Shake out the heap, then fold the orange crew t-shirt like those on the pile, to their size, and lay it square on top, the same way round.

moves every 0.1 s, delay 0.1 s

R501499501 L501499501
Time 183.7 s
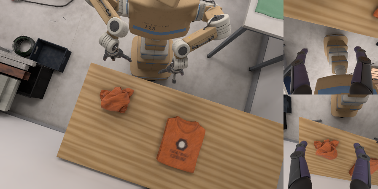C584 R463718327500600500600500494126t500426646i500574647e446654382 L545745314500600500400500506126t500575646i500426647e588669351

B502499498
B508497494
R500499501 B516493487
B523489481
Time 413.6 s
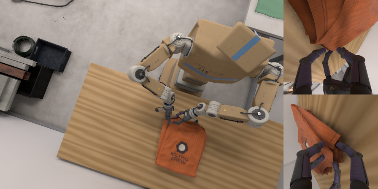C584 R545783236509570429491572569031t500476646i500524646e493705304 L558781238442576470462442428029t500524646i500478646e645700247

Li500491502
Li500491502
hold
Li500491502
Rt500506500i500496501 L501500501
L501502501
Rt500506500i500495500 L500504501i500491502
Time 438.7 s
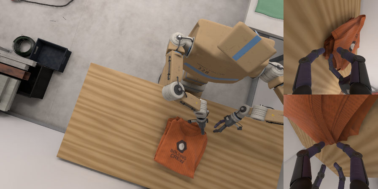C584 R606781220530576443511557582032t500476646i500524647e540702280 L627774223451569447453428449031t500525646i500476646e707697242

hold
Ri500509502
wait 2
R498502501502500500500
R497503502505500499500i500508502
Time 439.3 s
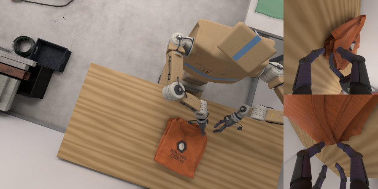C584 R606781219530577444511556582032t500476646i500525647e540702280 L627774223451569447453428449031t500525646i500476646e707697242

R497503503507501499500i500508501
R496503504508501500500
R495502505508500500500
R495502505508500499500
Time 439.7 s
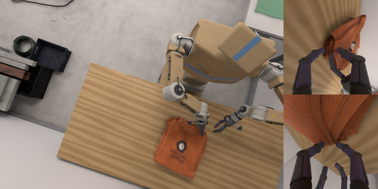C584 R605781220531582452513546588029t500476646i500522646e540702280 L627774223451569447453428449031t500525646i500476646e707697242

R496502505508500499500
R496502505508500500500i500512503
R496502505508500500500i500513503
R496502505508500499500
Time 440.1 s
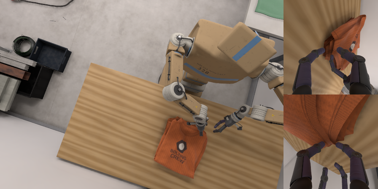C584 R604782221532586461514536592029t500476646i500521646e540702280 L627774223451569447453428449031t500525646i500476646e707697242

R497502505506499500500i500514503
hold
Ri500515503
hold
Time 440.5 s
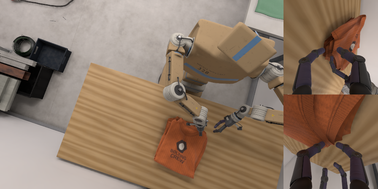C584 R603782222533588466513532594029t500476646i500522646e540702280 L627774223451569447453428449031t500525646i500476646e707697242

R498501502501500500500i500516503
R500501500504500498500
R502502498507500495500i500516503
R504502497509499494500
R505503496509499494500
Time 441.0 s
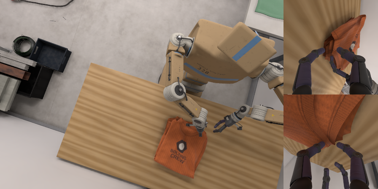C584 R604782221537589472514525596033t500476646i500525646e542703279 L626774223451569447453428449031t500525646i500476646e707697242

R505503496509499494500
R504503496509499494500i500510502
R504502498506499496500i500508502
Ri500505502
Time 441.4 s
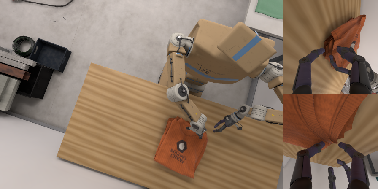C584 R606783219545588485514510598040t500476646i500533648e549707279 L627774223451569447453428449031t500525646i500476646e707697242

Ri500498500
Rt500499500i500494499
Ri500492499
Ri500490498
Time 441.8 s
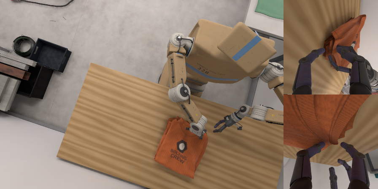C584 R606783218545588484514510598042t500476646i500535649e548707279 L627774223451569447453428449031t500525646i500476646e707697242

Rt500499501i500489498
Ri500488498
Ri500488498
Ri500489498
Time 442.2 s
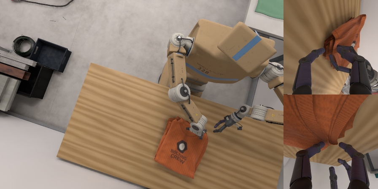C584 R606782218545588484514510598037t500475646i500529648e548707279 L627774223451569447453428449031t500525646i500476646e707697242

Ri500492498
Rt500505499i500491497
Rt500509498i500490497
R500502505t500514496i500484495
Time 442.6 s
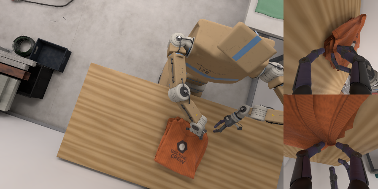C584 R606782218545588484514511598026t500477646i500519645e548707279 L627774223451569447453428449031t500525646i500476646e707697242

R500502508t500516495i500481493
R500501508t500514495i500484494
R500501508t500512496i500489496
R501502509t500511497
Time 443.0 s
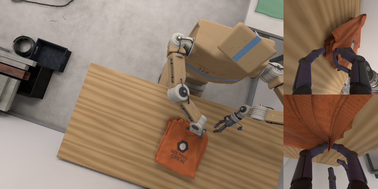C584 R607783219545588484514511598000t500488643i500504640e547707279 L627774223451569447453428449031t500525646i500476646e707697242

R501502509i500491497
R501503510t500512496i500490496
R501504510501499500500t500513495
R501505509i500489495
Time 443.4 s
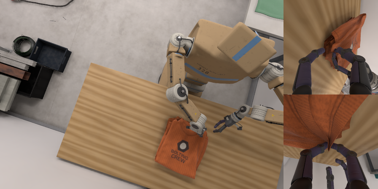C584 R607783221545588483514511598000t500487644i500504642e544706279 L627774223451569447453428449031t500525646i500476646e707697242

R501505510
R501505510
R501505510t500514495
R501505509502500500500
